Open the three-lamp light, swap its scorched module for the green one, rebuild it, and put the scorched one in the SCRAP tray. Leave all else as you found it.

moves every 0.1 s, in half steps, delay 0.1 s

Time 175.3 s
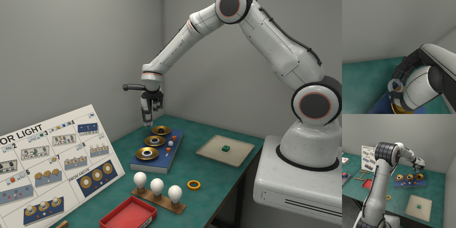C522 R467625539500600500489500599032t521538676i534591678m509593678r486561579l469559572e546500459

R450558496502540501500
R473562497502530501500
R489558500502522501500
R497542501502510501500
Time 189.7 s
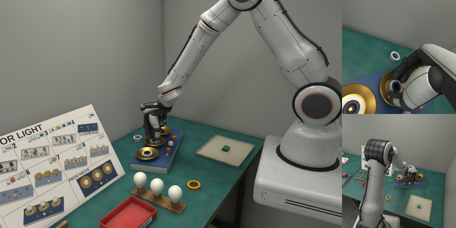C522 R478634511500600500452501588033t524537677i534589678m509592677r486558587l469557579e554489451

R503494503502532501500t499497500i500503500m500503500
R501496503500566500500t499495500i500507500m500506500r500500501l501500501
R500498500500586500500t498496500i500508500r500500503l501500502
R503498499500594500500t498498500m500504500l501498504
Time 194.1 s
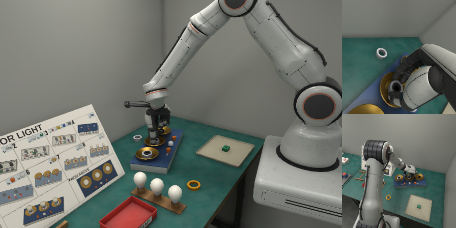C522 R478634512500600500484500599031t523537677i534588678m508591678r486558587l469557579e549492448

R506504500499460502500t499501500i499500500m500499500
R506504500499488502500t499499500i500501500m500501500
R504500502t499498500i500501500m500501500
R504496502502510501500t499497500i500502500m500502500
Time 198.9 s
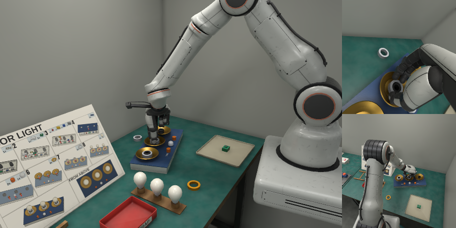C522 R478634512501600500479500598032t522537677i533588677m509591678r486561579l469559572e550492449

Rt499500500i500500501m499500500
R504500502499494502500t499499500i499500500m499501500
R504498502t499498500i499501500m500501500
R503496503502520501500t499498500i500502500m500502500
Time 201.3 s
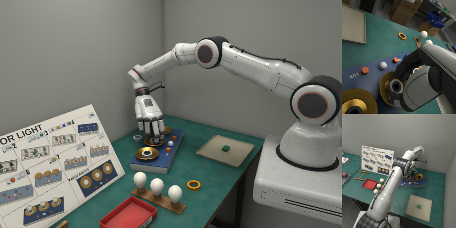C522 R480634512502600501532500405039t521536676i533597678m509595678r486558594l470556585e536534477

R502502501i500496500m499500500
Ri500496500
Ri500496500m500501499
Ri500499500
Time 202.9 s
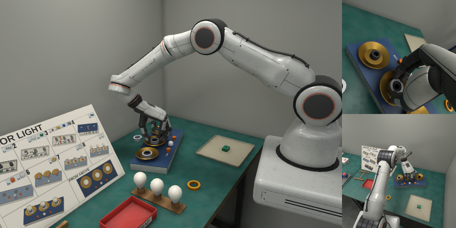C522 R479634513500600499593501537032t521538676i533590677m509594678r486558583l470558574e530517456

R500500500503404499500m500491497r500502498l500501499
R500500500502404501500
R501500503502404501500
R501500503502404501500
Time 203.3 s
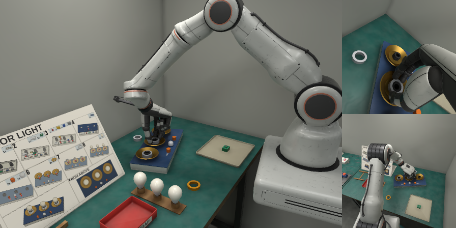C522 R478634512500600499542500591032t521538676i533590677m509593677r486560580l469559572e540501449

R501500503502404501500
R501500503501412503500
R502500501501422503500t500515497i499496499m500495498
R502502501501452503500t500506499i500498499m500498499
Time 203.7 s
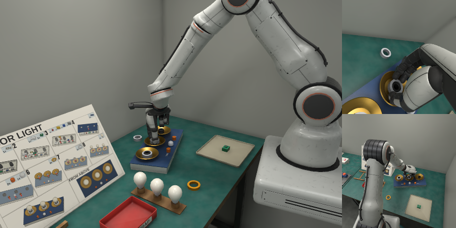C522 R478634512501600500465501594032t522537676i533589677m509592677r486560580l469559572e553490450

Rt500499500i500500499m500501500
R501498503499500502500t499498500i500501500
R501494503499506502500t499497500m500501500
R500492504501536503500t499497500i500502500m500502500
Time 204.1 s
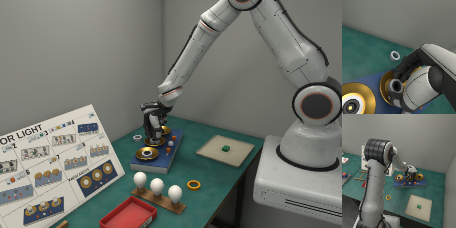C522 R479634511501600500452501587036t522536676i534591677m509594677r486560580l469559572e554489450

R500494506502570501500t500496500i500503500m500504500
R499498502500590500500t500497500m500503500
R500498500500598500500
R502498501501598498500t500501500i500504500m500502500r500498503l500499502
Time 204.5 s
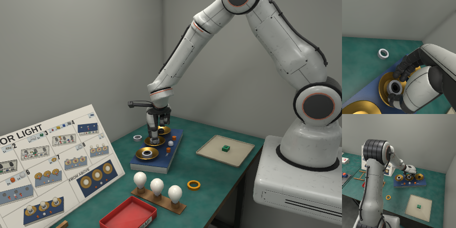C522 R478634512499600500503500600044t522531676i534595677m509597677r486560580l469559572e545495448

R503500499499598497500r500497509l501497507
R503500497499600497500i500504500m500502500r500499507l501498505
R503500499498600499500r500499504l501498507
R503500499498598499500r500500503l501499506
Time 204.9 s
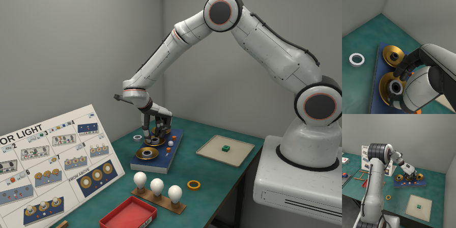C522 R479633513500600501563500577045t522532676i534599677m509599678r486558587l469557578e536505450

R503500499498598499500
R503500499498600499500r500500503
R503500499497598501500r500500503l500500501
R503500499497600501500r500500503
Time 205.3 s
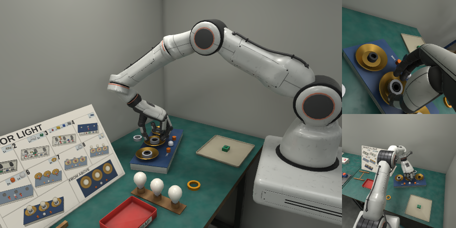C522 R479633513500600501599499514046t522532676i534600677m509600678r486558590l470556584e529522459

R503500499497600501500
R503500499497600501500
R503498497497598503500i500501500
R503498497498600504500t500504500i500497500m500496500r500499501
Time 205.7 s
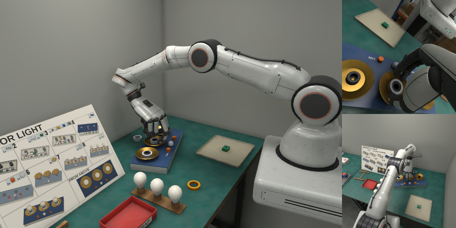C522 R480634513501600501582500443046t522533676i534600677m509600678r486558593l469556584e530537470

R503496497499596502500
R501498498497570503500t500504500m500496500
R500500500496530505500t500499500i500497500m500496500
R501500498498508504500m500496500
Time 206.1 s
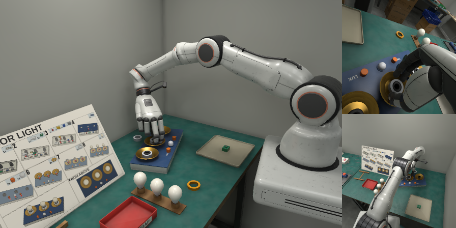C522 R480634512502600501529500404039t522536676i534597677m509596678r486557594l469556584e537533478

R501498498i500497500m500501500
Ri500497500
Ri500497501
R501498498500498500500i500497500
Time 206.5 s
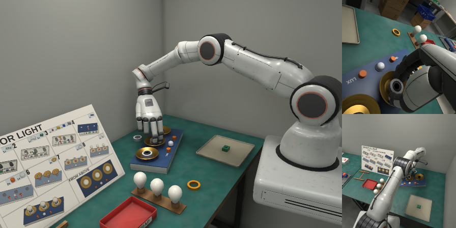C522 R480635512500600500526500403038t522535676i534593677m509596678r486557594l469556584e538532478

R500500500500470500500i500501500
R500500500499430502500t500506499i499499499m500497499r500501498l501500499
R500500500500406500500t500510499i499497499m500495499r500500496l501501496
R500500500503402499500t501512498i499494499m500494498r500500496
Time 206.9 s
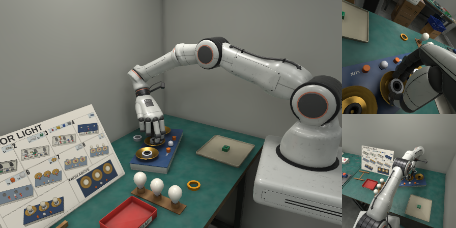C522 R480635512499600499550500413037t522536676i534593678m509596678r486557594l470556584e534536476

R498500499503402499500t500512497i499493498m500494498r500500496l501501496
R500498500503402497500t500513497i499492498m500493498r500500496l501501497
R500498500503400497500t500514497m500492498r500500496l500501497
R500498500503400499500t501515496r499501496l500500497
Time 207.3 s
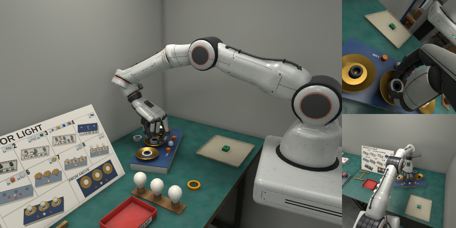C522 R479635513499600499595501470033t522539676i533592677m509594677r486557588l470557579e529532467

R500498500501400498500t501517496i499491498m500491498r499501496l500501497
R500500500503402497500r500501496l500501497
R500500500503402499500
R500500500502402501500i499493498r500501497l500501497
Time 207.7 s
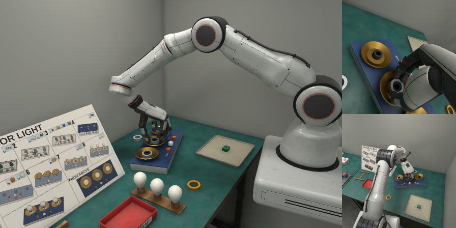C522 R479635513500600499590501544033t521538676i533590677m509593677r486558583l469559575e531516455

R500500500502404501500
R500500500502404501500m499493497r499502498
R502500501504402502500
R502500501504402502500
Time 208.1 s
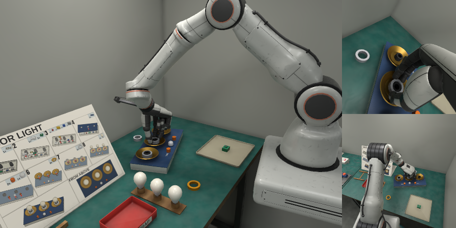C522 R478634512500600499536501593033t521537676i533590677m509593677r486559580l469560572e541500449

R502500501502408501500m500494498r500502499
R501500503501416503500
R504498502501432503500
R504496502499466502500
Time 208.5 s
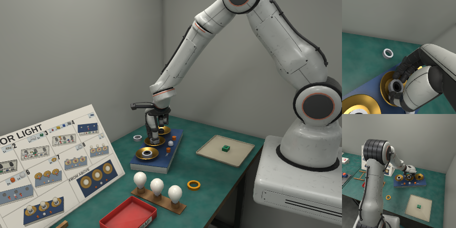C522 R478634511501600500466500594033t522537676i533590677m508592677r486561579l469560572e552490449

R503492503
R500488504
R501486503
R501490503
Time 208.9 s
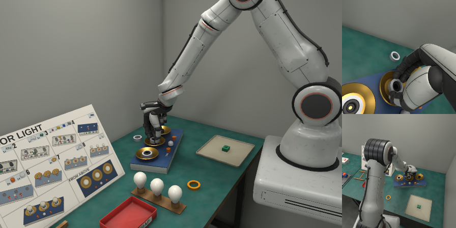C522 R478633511501600499451501587033t522538676i533591677m508593677r486561579l469560572e555489450

hold
hold
R501486503
R504474500502502501500
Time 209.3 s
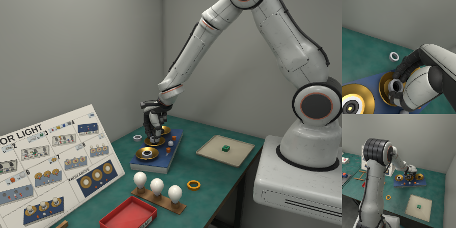C522 R478633511500600499452501588033t522538676i533591677m508593677r486561579l469560572e555488450

R516462487502514501500
R529462467500528500500
R546474446498544499500
R558490433499556497500
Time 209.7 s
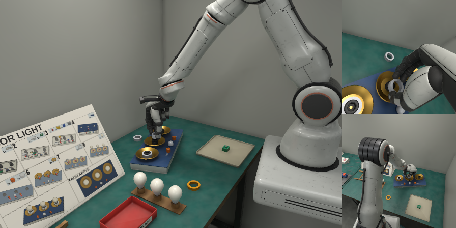C522 R481626508500600500462500592033t522538676i533591677m508593677r486561579l469560572e559484445

R561498430499562497500
R559500431497564497500t499517495
R556500437497564497500
R556502437497564497500
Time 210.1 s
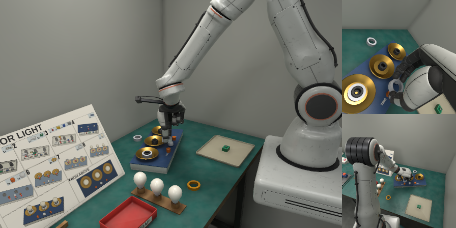C522 R494624494499600500506500600033t521538676i533591677m508594677r486561579l469560572e561481437

R556504437495566496500
R554506438495564496500
R556512439495564496500
R556518437497566497500t502517496m500491497
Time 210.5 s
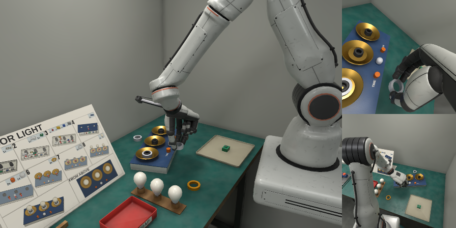C522 R505625480499600499552501585033t520539676i533591677m508594678r486561579l469560572e559482433

R554532438496564498500
R552548443494560498500
R538560460494550498500
R523564477496538498500
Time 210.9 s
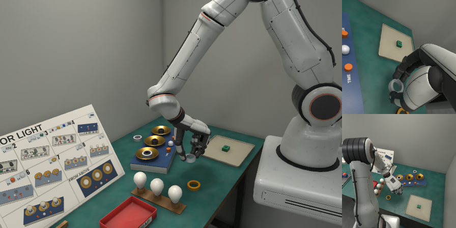C522 R517632467499600499585501552033t521539676i533591677m509594677r486561579l469560572e553485432

R510552491498522499500
R504534500
R502522501
R503516499497500501500
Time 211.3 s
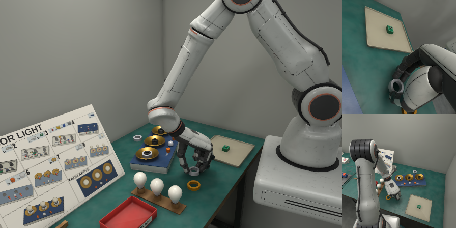C522 R519643464499600498593501536033t521539676i533591677m509594677r486561579l469560572e545491435

R503508499
hold
hold
R502500501t501509498i500496499m500496499
R502498501t499500500i500500501m500499500
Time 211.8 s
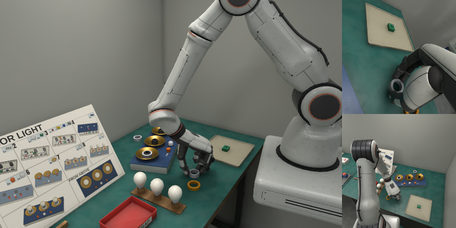C522 R520645464499600497593502536033t521538676i533591677m509594677r486561579l469560572e544492436

Rt500499500i500501500m500501500
Rt500499500i500502500m500502500
Rt500499500i500502500m500502500
Rt500498500i500503500m500503500
Rt500495500i500507500m500505500r500498505l501498505
Rt501496500i500507500l500498504
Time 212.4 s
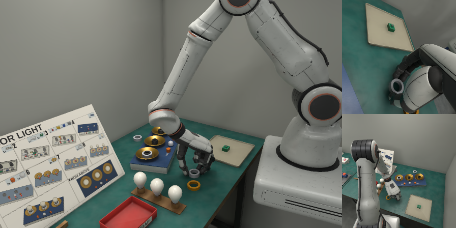C522 R520645464499600497593502536040t520535676i533594678m509598678r486561579l469559572e544492436

Rr500497510l501497508
R503496499i500502500l500499505
R503478499i500501500r500500505l500500504
R497460501500504500500r500500505l501499505
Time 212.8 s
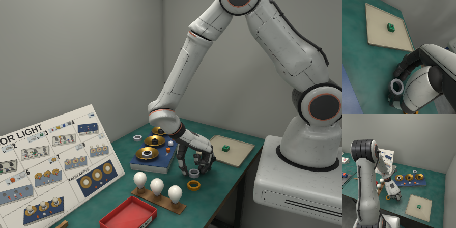C522 R520644464499600497593502536048t521532676i533601678m509601678r486557590l469556580e544492436

R477450508500520500500t500505500i500498500m500498500r500500503l501499503
R456448518500540500500t500501500i500499500m500499500r500499503l501499503
R437458526501554498500t500505500i500497500m500497500r500499500l501500500
R425472530501562498500t500498500i501500500m500500501r500500501l500500501
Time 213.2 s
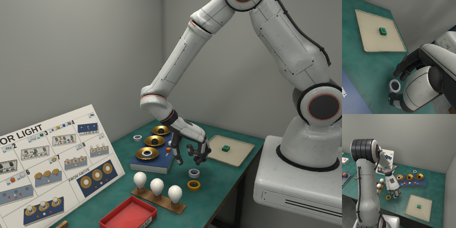C522 R513633467498600498599502516044t521534676i533600678m509600678r486557594l470555584e548490437

R422480531500566500500i500501500m500501500
R427482530500568500500m500501500
R429482529500568500500
R430484527500566500500
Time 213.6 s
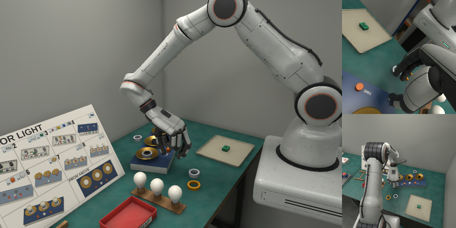C522 R496629473500600499594500466046t521533676i533600678m509600678r486557594l470555585e540499446

R428482528499566502500
R425482530501564503500
R429482529501556503500
R440484525499544502500
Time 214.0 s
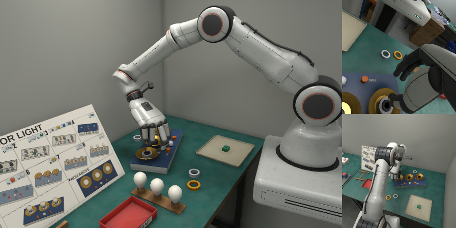C522 R480625479501600500567499426046t521533676i533600678m509600678r486557594l470555585e535511456

R453488520499532502500
R468492515501520503500
R484494507500510504500
hold
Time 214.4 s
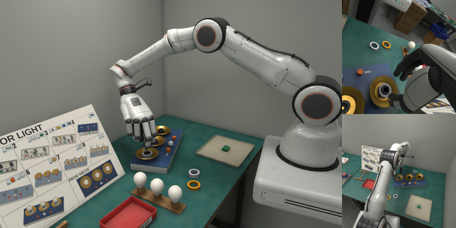C522 R471623483501600500550499413046t521533676i533600678m509600678r486557594l470555585e532519461

R500500500501500503500
hold
R502500501
R511510505
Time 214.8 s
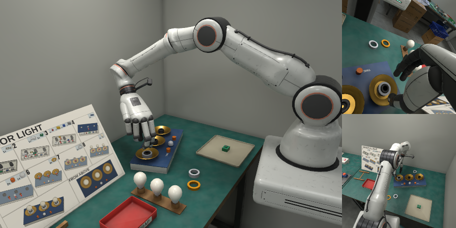C522 R471623483500600500550500413046t521533676i533600678m509600678r486557594l470555585e532519461

R516520509
R514526508
R510528506
R507528503
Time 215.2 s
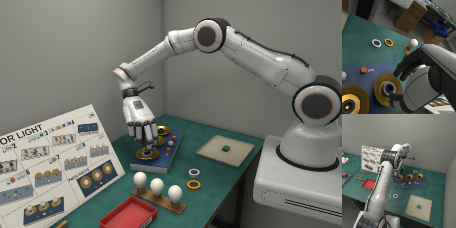C522 R473627485500600500550500413046t521533676i533600678m509600678r486557594l470555585e532519462

R504526502
R503520499
R503516499t500502500i500498500m500497500
R503508499t500504500i500496500m500495500
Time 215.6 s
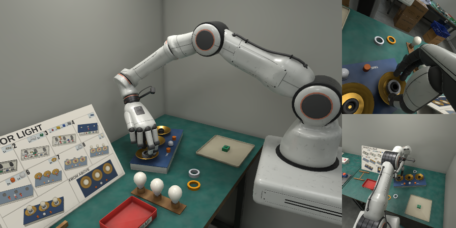C522 R473633485500600500550500413046t521533676i533600678m509600678r486557594l470555585e532522463

R500502500i500496500m500495500
R500502500t500503500i500496500m500495500
R503506499t500503500i500496500m500495500
R503504499i500496500m500495500
